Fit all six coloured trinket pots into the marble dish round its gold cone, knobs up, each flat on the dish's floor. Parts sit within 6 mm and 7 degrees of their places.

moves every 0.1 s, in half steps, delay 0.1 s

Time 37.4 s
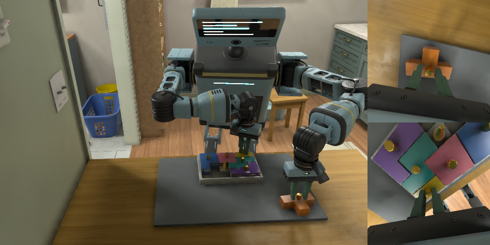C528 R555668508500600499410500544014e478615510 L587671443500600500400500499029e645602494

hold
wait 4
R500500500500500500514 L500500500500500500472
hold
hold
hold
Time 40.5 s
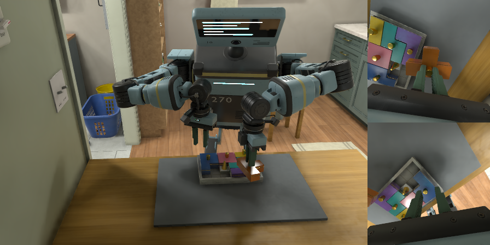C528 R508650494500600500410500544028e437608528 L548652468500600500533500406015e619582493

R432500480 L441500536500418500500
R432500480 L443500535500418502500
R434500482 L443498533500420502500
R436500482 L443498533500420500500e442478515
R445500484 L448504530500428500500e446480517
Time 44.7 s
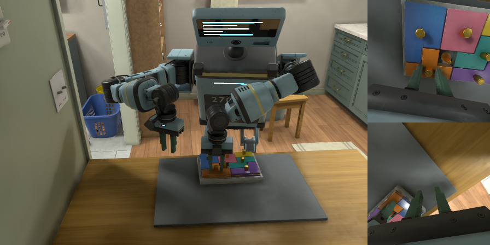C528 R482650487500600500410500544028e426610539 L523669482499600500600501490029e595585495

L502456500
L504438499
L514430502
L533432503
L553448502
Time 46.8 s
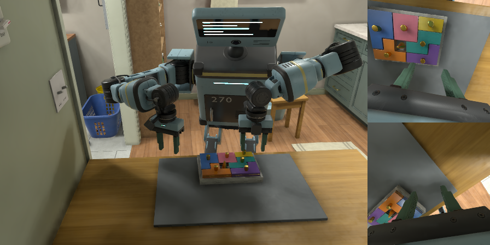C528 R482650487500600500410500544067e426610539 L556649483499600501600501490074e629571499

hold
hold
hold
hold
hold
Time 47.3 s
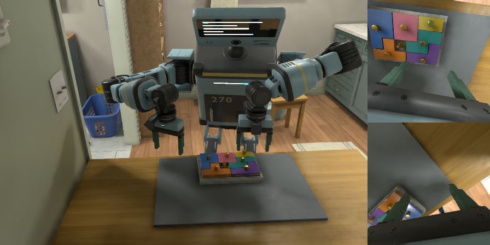C528 R482650487500600500410500544090e426610539 L556649483499600500600501490090e629571499

hold
hold
hold
hold
hold
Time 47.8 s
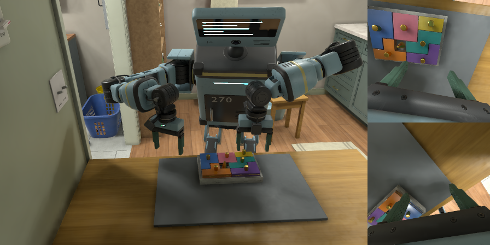C528 R482650487500600500410500544090e426610539 L556649483499600500600501490090e629571499

done
